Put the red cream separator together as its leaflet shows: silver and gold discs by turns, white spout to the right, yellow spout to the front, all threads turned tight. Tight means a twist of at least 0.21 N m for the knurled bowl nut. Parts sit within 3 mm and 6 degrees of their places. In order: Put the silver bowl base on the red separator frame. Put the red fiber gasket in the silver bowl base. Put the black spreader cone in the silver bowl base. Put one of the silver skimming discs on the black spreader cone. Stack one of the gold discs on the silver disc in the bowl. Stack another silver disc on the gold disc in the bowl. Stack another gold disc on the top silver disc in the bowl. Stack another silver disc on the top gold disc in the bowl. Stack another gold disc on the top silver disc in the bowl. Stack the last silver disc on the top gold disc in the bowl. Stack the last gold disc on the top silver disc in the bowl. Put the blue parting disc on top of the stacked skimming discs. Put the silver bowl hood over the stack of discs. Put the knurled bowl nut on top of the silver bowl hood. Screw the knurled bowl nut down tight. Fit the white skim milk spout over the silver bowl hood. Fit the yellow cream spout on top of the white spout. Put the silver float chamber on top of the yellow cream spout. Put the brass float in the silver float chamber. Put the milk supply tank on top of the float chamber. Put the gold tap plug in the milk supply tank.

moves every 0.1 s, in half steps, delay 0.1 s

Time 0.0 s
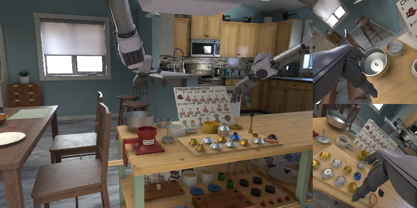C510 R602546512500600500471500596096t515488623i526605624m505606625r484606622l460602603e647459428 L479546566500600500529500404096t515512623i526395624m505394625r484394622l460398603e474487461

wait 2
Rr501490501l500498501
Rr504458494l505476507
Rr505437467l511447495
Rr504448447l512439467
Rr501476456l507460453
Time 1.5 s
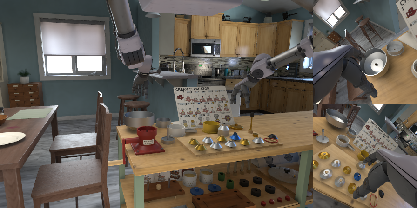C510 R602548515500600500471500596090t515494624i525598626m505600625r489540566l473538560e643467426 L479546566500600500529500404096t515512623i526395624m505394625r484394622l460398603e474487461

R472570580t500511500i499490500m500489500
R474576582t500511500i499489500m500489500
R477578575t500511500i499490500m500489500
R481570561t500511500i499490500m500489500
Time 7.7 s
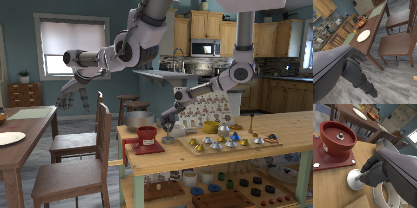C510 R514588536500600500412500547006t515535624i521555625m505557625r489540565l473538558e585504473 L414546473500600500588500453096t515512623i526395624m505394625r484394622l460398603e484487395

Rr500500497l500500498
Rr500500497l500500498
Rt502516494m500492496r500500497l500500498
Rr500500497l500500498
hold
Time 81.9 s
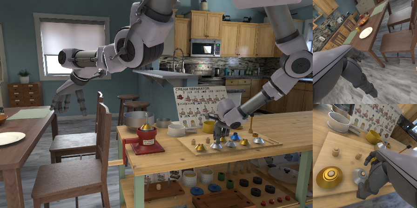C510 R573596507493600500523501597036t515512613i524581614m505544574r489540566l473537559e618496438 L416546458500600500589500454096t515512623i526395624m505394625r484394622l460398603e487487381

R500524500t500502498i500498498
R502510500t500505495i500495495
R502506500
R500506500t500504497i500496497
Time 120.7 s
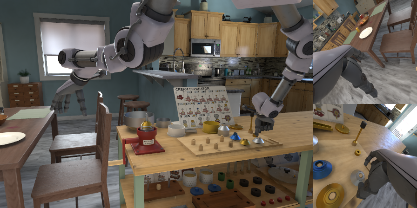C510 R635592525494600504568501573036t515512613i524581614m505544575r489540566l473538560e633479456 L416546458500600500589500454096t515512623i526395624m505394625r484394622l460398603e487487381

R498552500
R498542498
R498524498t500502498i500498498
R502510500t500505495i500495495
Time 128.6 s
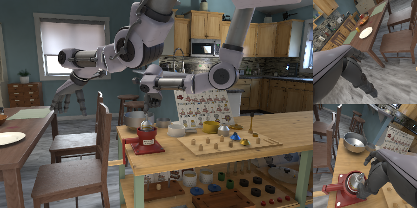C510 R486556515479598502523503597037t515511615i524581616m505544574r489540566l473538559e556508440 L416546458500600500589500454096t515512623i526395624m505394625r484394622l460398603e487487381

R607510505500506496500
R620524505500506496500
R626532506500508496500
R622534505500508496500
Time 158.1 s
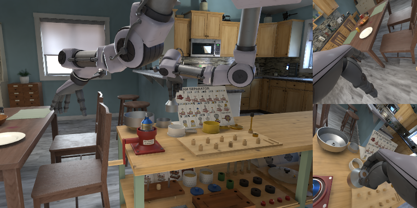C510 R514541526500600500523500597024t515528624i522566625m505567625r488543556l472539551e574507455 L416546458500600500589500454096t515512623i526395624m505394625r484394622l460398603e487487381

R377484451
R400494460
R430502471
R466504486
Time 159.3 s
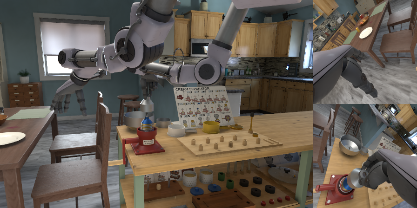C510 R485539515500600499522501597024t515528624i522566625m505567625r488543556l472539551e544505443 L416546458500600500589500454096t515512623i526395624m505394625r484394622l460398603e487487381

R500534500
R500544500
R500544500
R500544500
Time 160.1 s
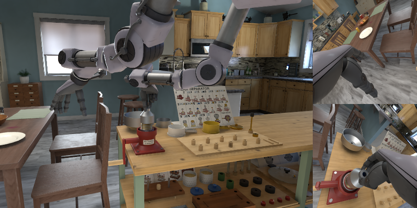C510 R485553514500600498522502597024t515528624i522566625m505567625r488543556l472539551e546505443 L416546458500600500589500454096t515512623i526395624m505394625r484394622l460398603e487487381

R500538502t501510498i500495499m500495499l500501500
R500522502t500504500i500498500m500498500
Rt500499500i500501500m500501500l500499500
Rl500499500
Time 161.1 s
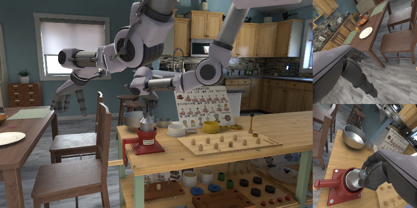C510 R485562515500600498523502597033t515523624i523570625m505571625r488543556l473539551e546505443 L416546458500600500589500454096t515512623i526395624m505394625r484394622l460398603e487487381

Rr500499505l500499505
Rr500499505l500500505
Rr500498504
hold
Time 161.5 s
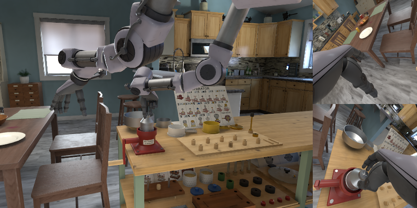C510 R485562515500600498523502597041t515519624i523574625m505574625r489541563l473537557e546505443 L416546458500600500589500454096t515512623i526395624m505394625r484394622l460398603e487487381

Rr500499501l500500501
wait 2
R500490500
R500478500
R500460500
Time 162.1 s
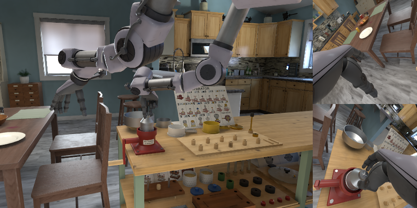C510 R485561515500600498522502597041t515519624i523574625m505574625r489540566l473538560e546505443 L416546458500600500589500454096t515512623i526395624m505394625r484394622l460398603e487487381

R504450501t500498500i500502500m500502500
R531464508
R565490518
R594522526
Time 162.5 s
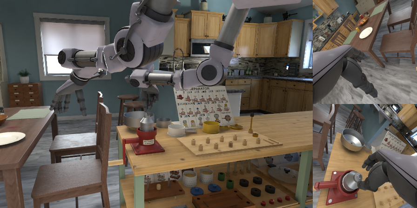C510 R486553515499600498522502597042t515518624i523575625m505575625r489540566l473538560e548506443 L416546458500600500589500454096t515512623i526395624m505394625r484394622l460398603e487487381

R607540531
R611552532
R611554530
R611554530
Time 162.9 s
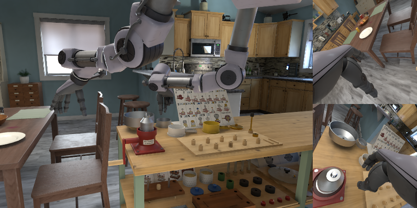C510 R508560521500600498522502597044t515517624i523576625m505576625r489540566l473538560e567509447 L416546458500600500589500454096t515512623i526395624m505394625r484394622l460398603e487487381

R602550529
R582544524
R552536516
R523520507
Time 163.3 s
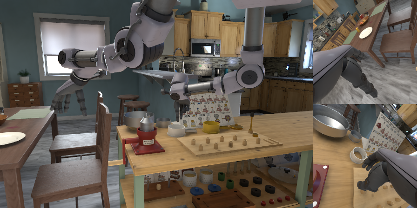C510 R528570527500600498522502597044t515517624i523576625m505576625r489540566l473538560e585507452 L416546458500600500589500454096t515512623i526395624m505394625r484394622l460398603e487487381

R508508503
hold
hold
B501499499
B505497492
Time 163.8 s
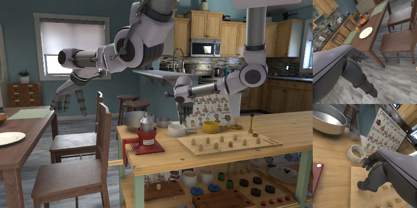C510 R531573528500600498523502597044t515517624i523576625m505576625r489540566l473538560e587506452 L416546458500600500589500454096t515512623i526395624m505394625r484394622l460398603e487487381

B512493479
R500498502 B520487464
B527481450
B534476438
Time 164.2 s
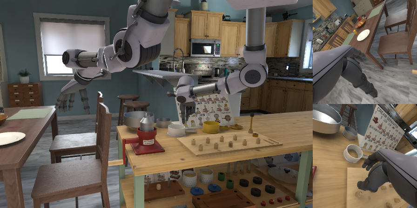C510 R537573532500600498528502596044t515517624i523576625m505576625r489540566l473538560e589506455 L418546469500600500586500449096t515512623i526395624m505394625r484394622l460398603e485487389

B538473431
B542470424
B542469422
B542470423
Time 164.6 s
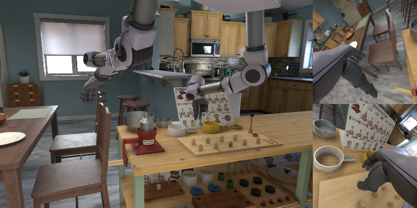C510 R558573550499600498545502589044t515517624i523576625m505576625r489540566l473538560e595506463 L429546510500600500575500434096t515512623i526395624m505394625r484394622l460398603e480487418

B538473429
B534476437
B528480448
B521486462
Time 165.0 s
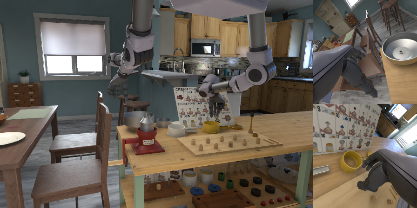C510 R586573564499600498563502578044t515517624i523576625m505576625r489540566l473538560e604506471 L451546551500600500560500420096t515512623i526395624m505394625r484394622l460398603e482487451

B513492477
B505497490
hold
hold
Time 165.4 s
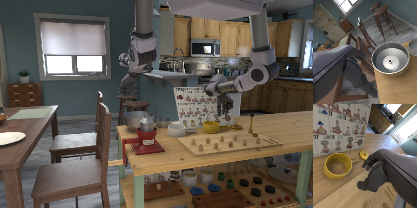C510 R597573567499600499569502573044t515517624i523576625m505576625r489540566l473538560e607506474 L462546565500600500553500415096t515512623i526395624m505394625r484394622l460398603e484487463

hold
hold
hold
R518510484500492500500
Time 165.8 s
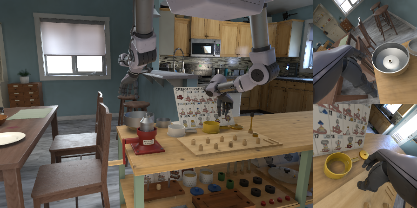C510 R597573567499600499569502573044t515517624i523576625m505576625r489540566l473538560e607506473 L462546565500600500553500415096t515512623i526395624m505394625r484394622l460398603e484487462

R542522464500482500500
R578538444500474500500
R599548435502470500500
R614550441502476500500
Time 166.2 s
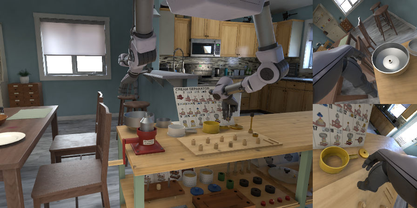C510 R605577560499600498560502580044t515517624i523576625m505576625r489540566l473538560e616503467 L461546565500600500553500415096t515512623i526395624m505394625r484394622l460398603e484487463

R623550450502486500500
R630546476502506500500
R627542498502524500500
R597534520502532500500
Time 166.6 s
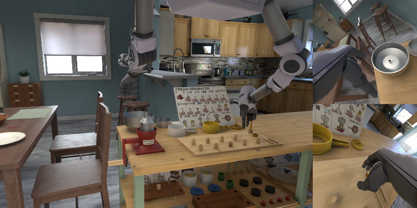C510 R629587550500600499553501585044t515517624i523576625m505576625r489540566l473538560e632495462 L462546565500600500553500415096t515512623i526395624m505394625r484394622l460398603e484487463

R564526526500530500500
R527514519500520498500
R507504507
hold
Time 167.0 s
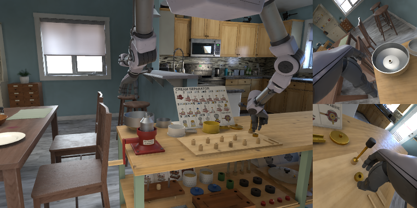C510 R644593555499600500568500573044t515517624i523576625m505576625r489540566l473538560e630496470 L462546565500600500553500415096t515512623i526395624m505394625r484394622l460398603e484487463

R500500500500500500500
hold
hold
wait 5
R500510500
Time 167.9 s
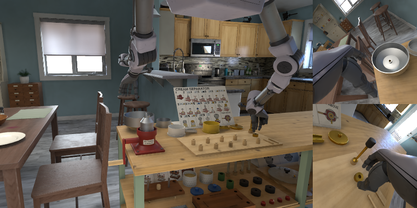C510 R644593555500600500568500573044t515517624i523576625m505576625r489540566l473538560e630496470 L462546565500600500553500415096t515512623i526395624m505394625r484394622l460398603e484487463

R500522500
R498536500
R498540500
R498528500
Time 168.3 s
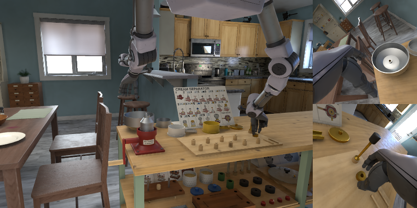C510 R644598555500600500568500573044t515517624i523576625m505576625r489540566l473538560e626498472 L462546565500600500553500415096t515512623i526395624m505394625r484394622l460398603e484487463

R500510500
hold
Rt500502500i500498500m500498500
Rt500506500i499494500m500495500
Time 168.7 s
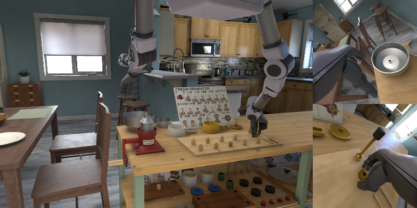C510 R644600555500600500568500573044t515517624i523576625m505576625r489540566l473538560e623500474 L462546565500600500553500415096t515512623i526395624m505394625r484394622l460398603e484487463

Rt500509500i499491500m500492500
Rt500511500i499490500m500490500
Rt500510500i499494500m500490500
Rt501500500i499494500m500495500
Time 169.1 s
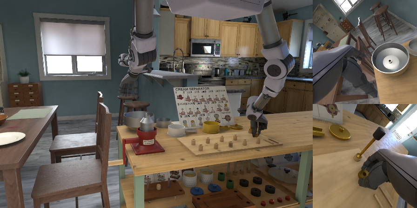C510 R644600555500600500568500573027t515526625i522567626m505568626r489540566l473538560e623500474 L462546565500600500553500415096t515512623i526395624m505394625r484394622l460398603e484487463

Rt501504499i500497499m500498499
Rt501512496i500494498m500496497r500501498l500500498
Rt501521494i499492497m500493497r500500497
Rm500492497l500500497
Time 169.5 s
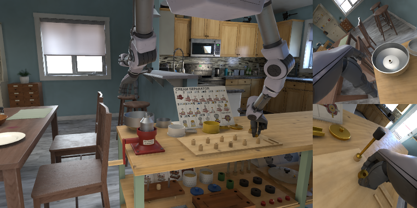C510 R644600554500600500568500573025t515527624i522566625m505566625r489540565l473538559e623500474 L462546565500600500553500415096t515512623i526395624m505394625r484394622l460398603e484487463

Rt502520494i499489497m500490496r500500497
R500500500r500500497l500500498
Rl500500498
Rr500500497l500500498
hold
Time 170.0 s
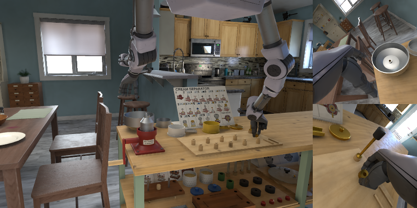C510 R644600555500600500568500573023t515528624i522565625m505566625r489540560l473538555e623500474 L462546565500600500553500415096t515512623i526395624m505394625r484394622l460398603e484487463

R500496500i499490497m500490497r500501497l500501498
R500480500
R496462499500498500500
R474450487500484500500r500501499l500501498
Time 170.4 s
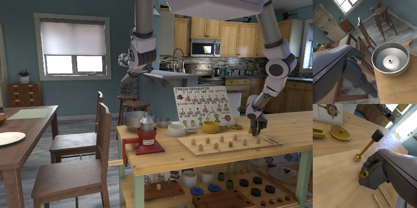C510 R643598555500600500568500573023t515528624i522565625m505566625r488541557l473539553e624499473 L461546565500600500553500415096t515512623i526395624m505394625r484394622l460398603e484487463

R447446476500468500500
R421448466500452500500
R409452465500442500500r500501499l500501499
R403454466500434502500
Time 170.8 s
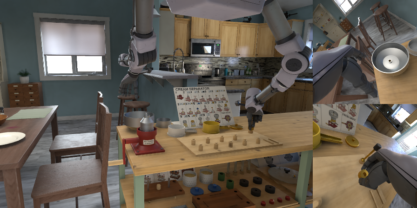C510 R632587550501600500548500587023t515528624i522565625m505566625r488542556l472539551e633494463 L462546565500600500553500415096t515512623i526395624m505394625r484394622l460398603e484487463

R403454468500430502500
R406452472498426502500
R408452473498424500500
R413452479500424502500
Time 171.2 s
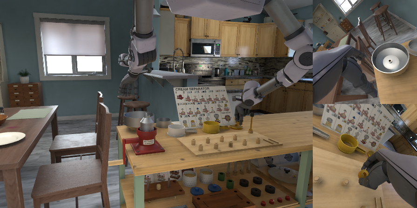C510 R612577543501600500501500600023t515528624i522565625m505566625r488543556l472540551e639489454 L462546565500600500553500415096t515512623i526395624m505394625r484394622l460398603e484487463

R415450480500426502500
R417448482500424502500
R417448484498422500500
R422450488498422500500
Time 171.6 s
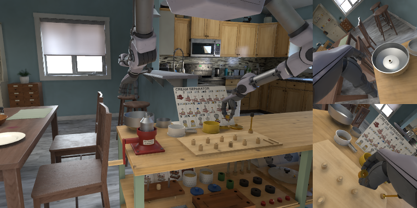C510 R595567539501600501450500587023t515528624i522565625m505566625r488543556l472540551e643485454 L462546565500600500553500415096t515512623i526395624m505394625r484394622l460398603e484487463

R422448490498420502500
R424448491498422502500
R427450493498424502500
R441464495498438502500
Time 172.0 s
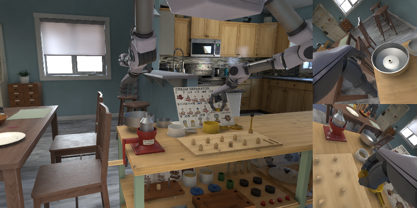C510 R579557537501600501412500548023t515528624i522565625m505566625r488543556l472540551e647482464 L462546565500600500553500415096t515512623i526395624m505394625r484394622l460398603e484487463

R459478497498456502500
R480490501498476500500
hold
hold
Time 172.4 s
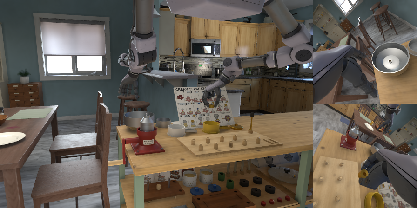C510 R572553536500600500402500522023t515528624i522565625m505566625r488543556l472540551e645483471 L462546565500600500553500415096t515512623i526395624m505394625r484394622l460398603e484487463

R500500500500500502500
hold
hold
B500500501
B499501506
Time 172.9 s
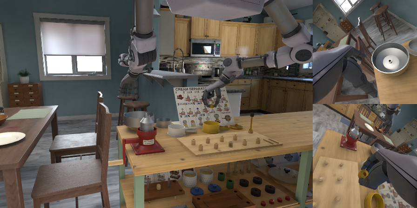C510 R572553536500600500402499522023t515528624i522565625m505566625r488543556l472540551e645483472 L462546565500600500553500415096t515512623i526395624m505394625r484394622l460398603e484487463

B499502516
B498503529
B497503540
B496504550
